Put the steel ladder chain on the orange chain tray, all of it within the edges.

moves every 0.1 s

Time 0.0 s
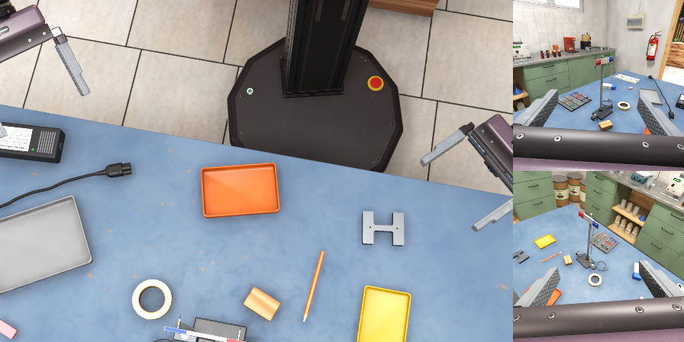C574 R428717332541550423420480444110e429706454 L568746311417507445446507584110e661752415

R501499501500500500491 L501499501
R505503497501502500500
R510508489502505499478
R517514481503508499500
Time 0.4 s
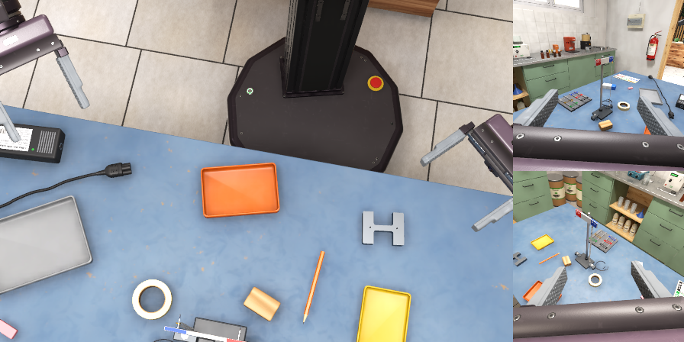C574 R431720329538551423417482448088e429707453 L568746311417507445446507584110e661752415

R524520474504509498488 L501500501
R527523471505510498500
R528523471504510499489
R528523472504510499500
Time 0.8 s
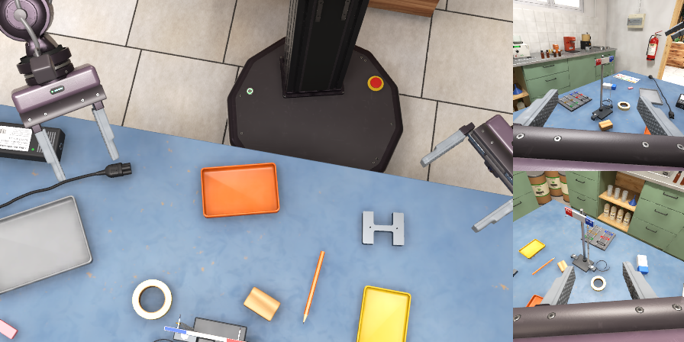C574 R442730315528556422410487459066e423707446 L568746310417507445446507584110e661752415

R528523472504509498490e483499466
R528524471504509498500e483498459
R527523471504509499488e484498454
R527523471504509499500
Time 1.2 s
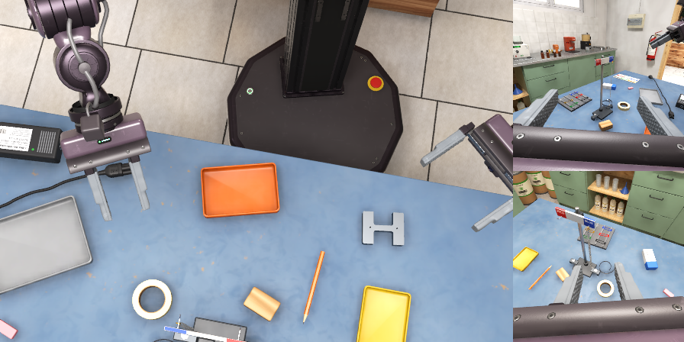C574 R454740302519560422405492471044e416706429 L568746311417507445446507584110e661752415

R527523470504510499492
R527524470504510498500
R526524470504510498500
R523523469505512498500
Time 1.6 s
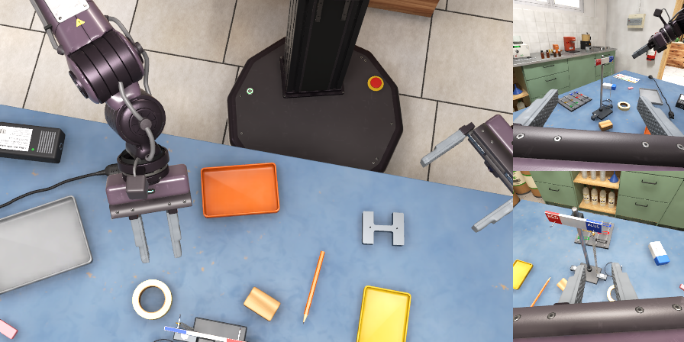C574 R465752288509565424401497486035e413707404 L568746310417507445446507584110e661752415

R520522468506513498500
R514517473505512498500
R507511483504510499500
R502504492503506500500
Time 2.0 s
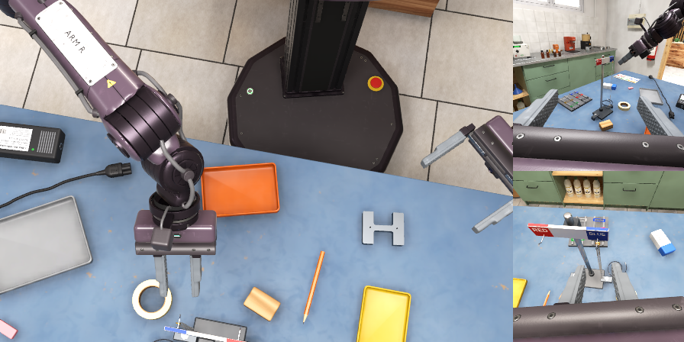C574 R470759277498570429400500502035e417710381 L568746310417507445446507584110e661752416

R500500499501502500500
hold
hold
R501499500
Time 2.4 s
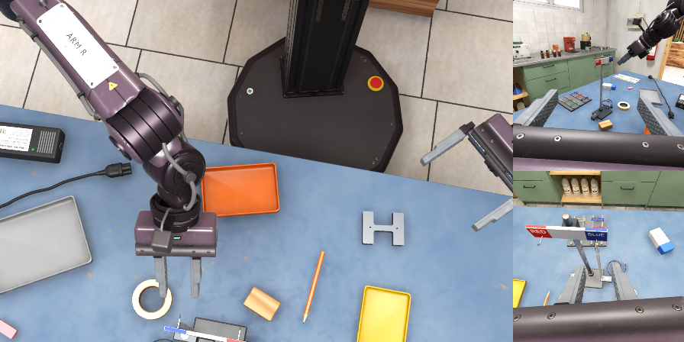C574 R469759277498571429400500503035e418710380 L568746311417507445446507584110e661752416

hold
R501500499500500500491
R500505492
R499511484500500500484
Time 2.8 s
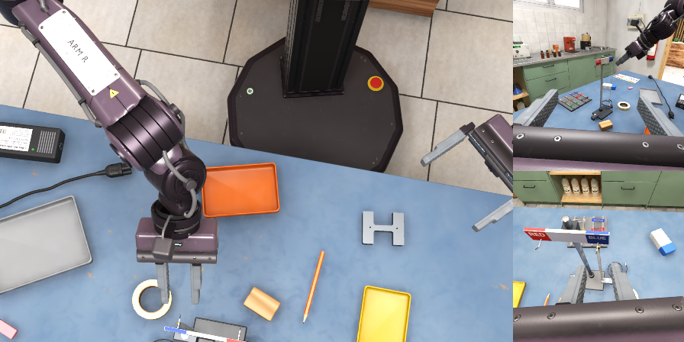C574 R469760274498571429400500503026e419710378 L568746311417507445446507584110e661752416

R499515480
R500516480500500500496e507502485
R500514484
R500508489
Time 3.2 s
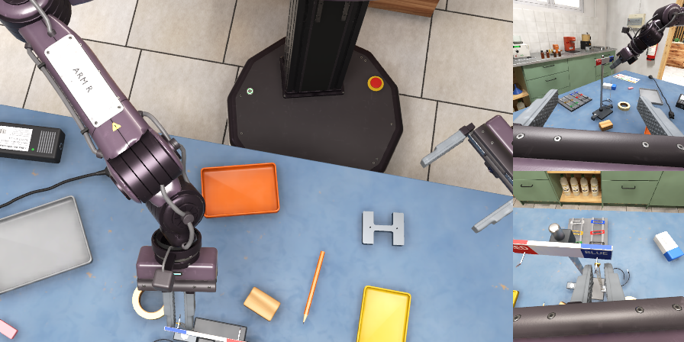C574 R469767265498571430400500503015e421712373 L568746310417507445446507584110e661752416

R500504497
hold
hold
R500499501500500499485
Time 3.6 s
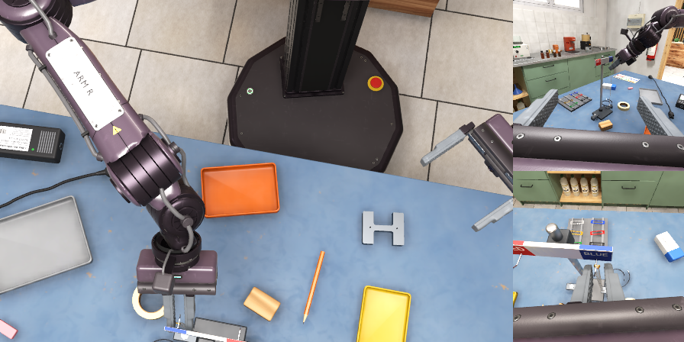C574 R469768265498571429400500503015e422712372 L568746311417507445446507584110e661752416

hold
hold
hold
hold
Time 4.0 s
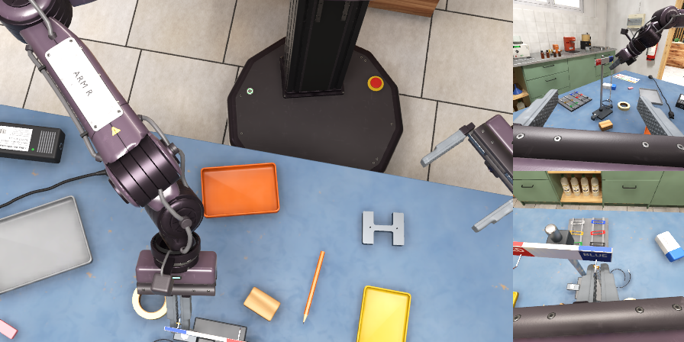C574 R469768265498571430400501503006e422712372 L568746310417507445446507584110e661752416

hold
hold
hold
hold
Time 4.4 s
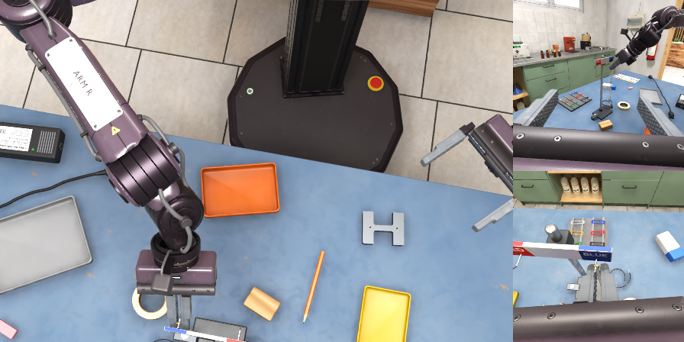C574 R469768265498571430400501503006e422712372 L568746311417507445446507584110e661752416

hold
R501498502
hold
hold
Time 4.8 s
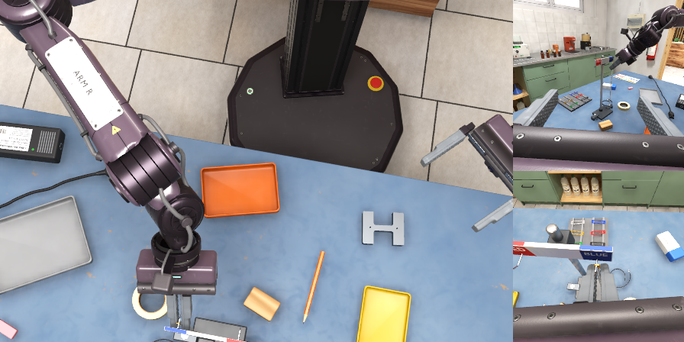C574 R469768265498571430400501503006e422712372 L568746311417507445446507584110e661752416

hold
hold
Re501508499
Re503516499
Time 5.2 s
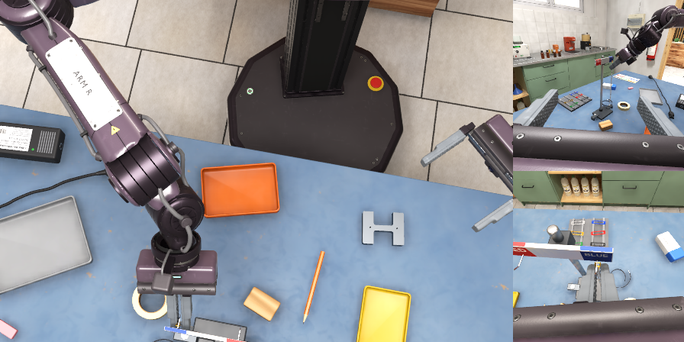C574 R469767265498571430400501503006e422713372 L568746311417507445446507584110e661752416

Re503516499
Re503515499
Re504517499
Re505519499
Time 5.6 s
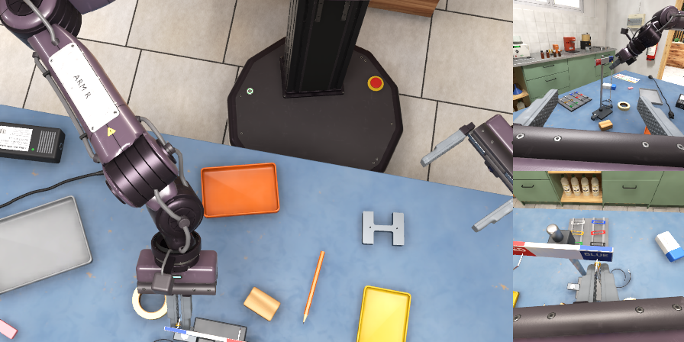C574 R469767265498571430400501503006e422720373 L568746311417507445446507584110e661752416

Re505518499
Re506519499
Re506521500
Re508521499
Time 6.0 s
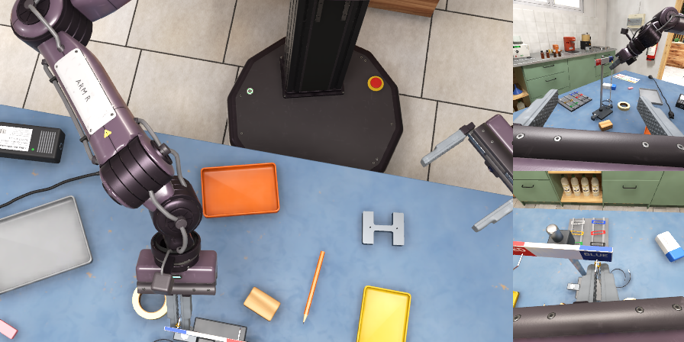C574 R469768265498571430400501503006e424728373 L568746311417507445446507584110e661752416

Re509522499
Re510524499
R501499501e512525499
Re515526498
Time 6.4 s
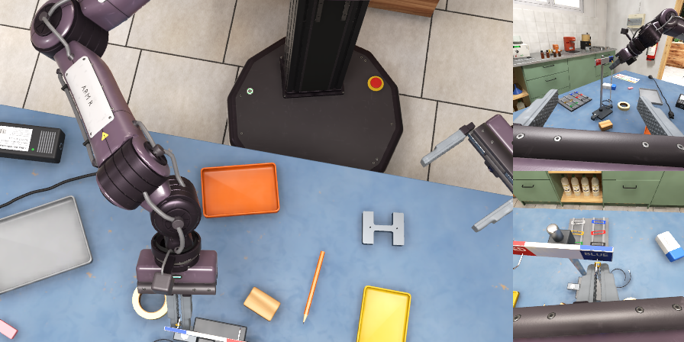C574 R469767265499571430400501503006e428738374 L568746311417507445446507584110e661752416

Re516526499
R500499502e514522499
R500498504499501501500e508511499
R500497505e502503500
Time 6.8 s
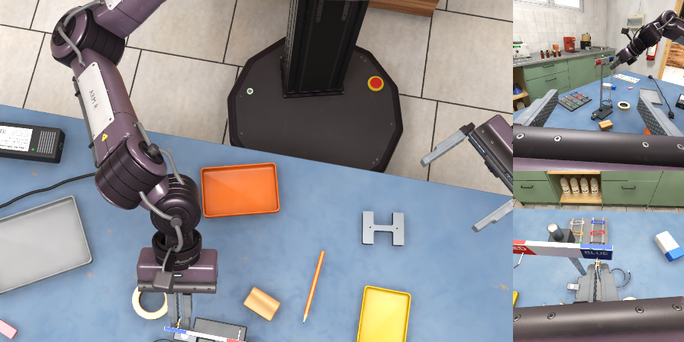C574 R469767265498571429400500503006e433747374 L568746310417507445446507584110e661752416

R501497506
R501497507
R501496507
R502493508
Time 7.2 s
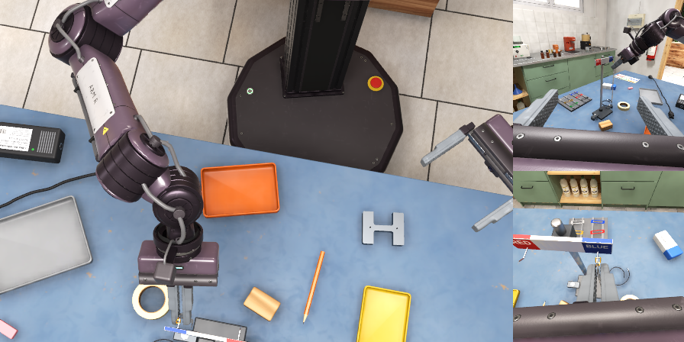C574 R469766268497570429400500504006e432746375 L568746311417507445446507584110e661752416

R502492510
R502492514501498501500
R504492518501496501500e490489505
R505492521501493500500e484481510
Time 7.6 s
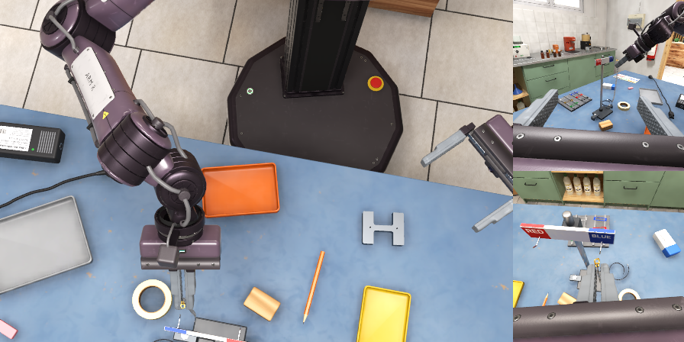C574 R471763274500571429400499500006e429744377 L568746310417507445446507584110e661752416

R506493525502490500500e480476515
R507495530502487500500e480476520
R508496534502487501500e480478525
R509498537502487501500e484481527
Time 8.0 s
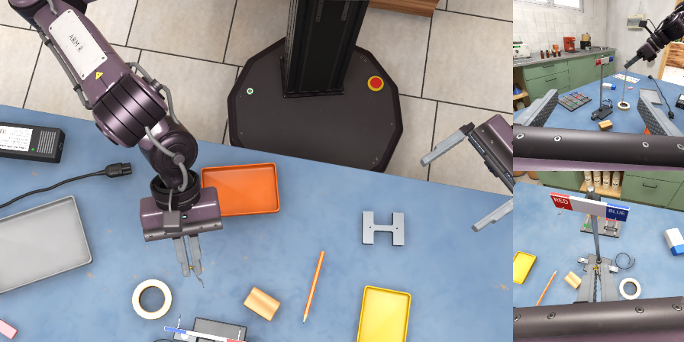C574 R474761285510573432401498484006e420733386 L568746311417507445446507584110e661752416

R509499538502488500500e486481529
R510501538502489500500e491492528
R511502541502488501500e499512527
R511504544502487501500e502518530
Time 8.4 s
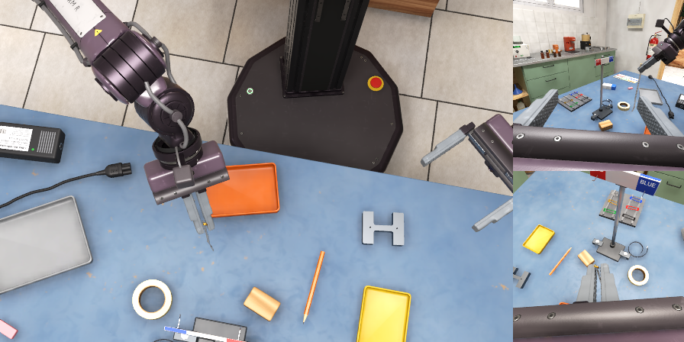C574 R479761304523575438407498464006e417730399 L568746311417507445446507584110e661752416

R510505545502487501500e502514532
R510505544502487501500e503509532
R509505540503487501500e502505528
R508505535503487501500e503505523
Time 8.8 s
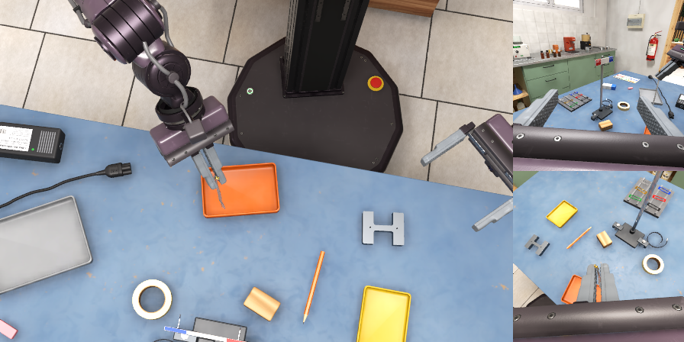C574 R483764322533577446416498446006e419736413 L568746311417507445446507584110e661752415

R507505529503487500500e510520514
R506504523502488500500e515529505
R504504516502489500500
R503503512502492501500
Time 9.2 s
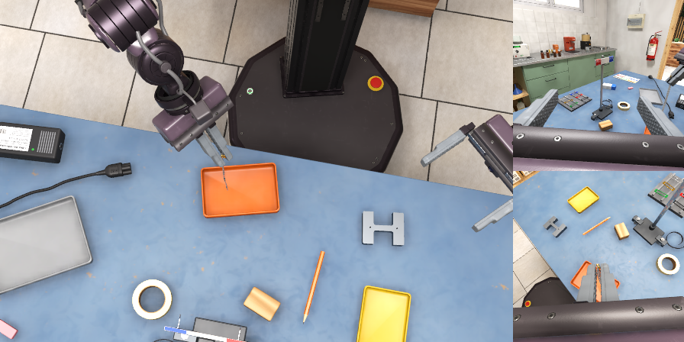C574 R486766331542579455427500432006e423745417 L568746310417507445446507584110e661752415

R501501507501496501500
hold
hold
hold
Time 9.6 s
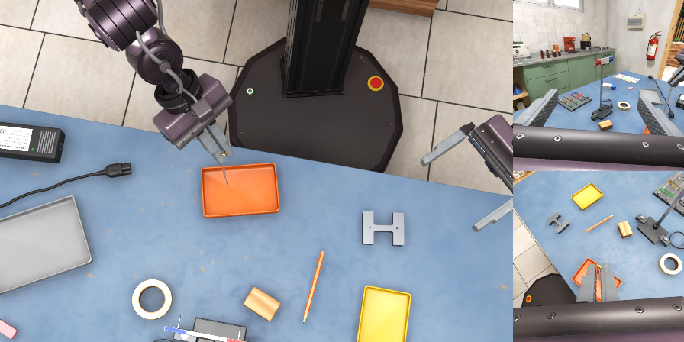C574 R486766332542579456428500431006e423744418 L568746311417507445446507584110e661752415

hold
hold
hold
R501510503
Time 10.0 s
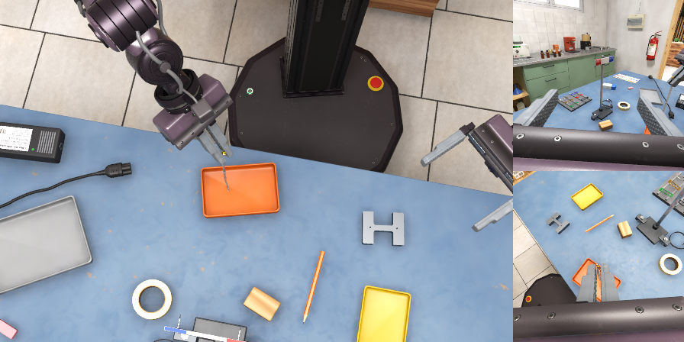C574 R486766332542579456428500431006e423744417 L568746311417507445446507584110e661752415

R502522504e505505516
R503532504e501495524
R505539504499500500500e501491524
R506542503e506500519
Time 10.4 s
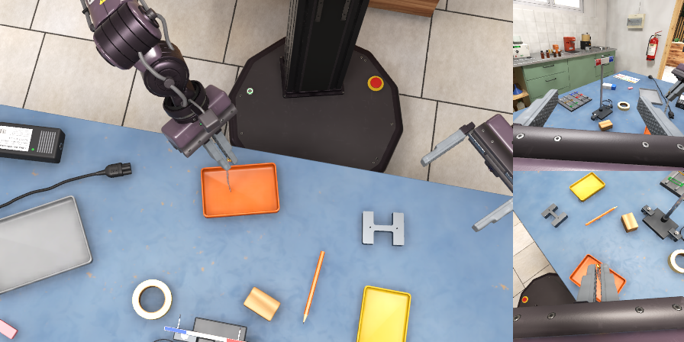C574 R488782333542579456428499430006e425744426 L568746311417507445446507584110e661752415

R507542502e509508514
R508542502
R508542503
R508542503
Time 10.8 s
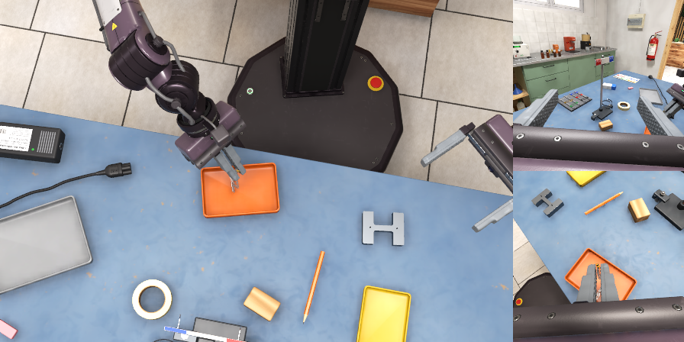C574 R491801333542579455428499431006e429748432 L568746310417507445446507584110e661752415

R508542503
R508541502500500499500
R508541502
R507536502e514514503
